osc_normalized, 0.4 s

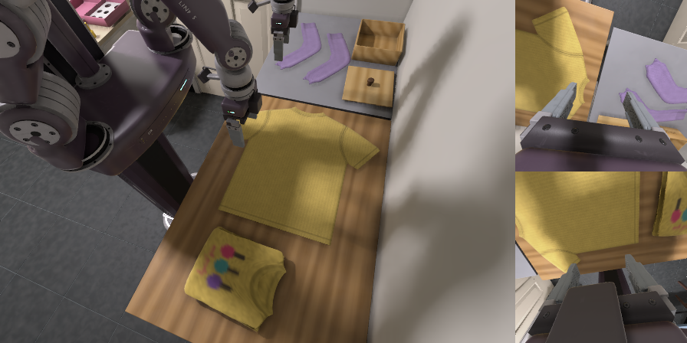R 343 17 251, 0 0 -100, 0 -100 0, 86. L 332 390 226, 0 0 -100, -6 100 0, 86. Base. Camera 534 -334 728, -22 44 -87, 94 33 -7

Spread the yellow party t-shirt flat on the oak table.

[-0.068, -0.176, -0.246, 0.001, 0.005, 0.000, -0.66, -0.074, -0.265, -0.250, 0.000, 0.002, 0.161, -0.63, 0.000, 0.000, 0.000]
